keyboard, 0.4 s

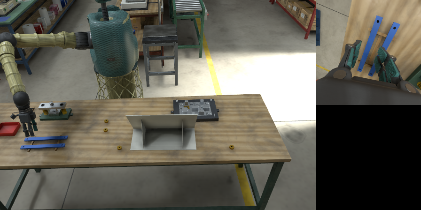R -859 1131 1145, -3 98 -19, -7 19 98, 48. Base. Camera 1276, -3 64 77, 100 5 0

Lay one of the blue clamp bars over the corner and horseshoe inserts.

> a21 f49 s13 i9 e2 l2
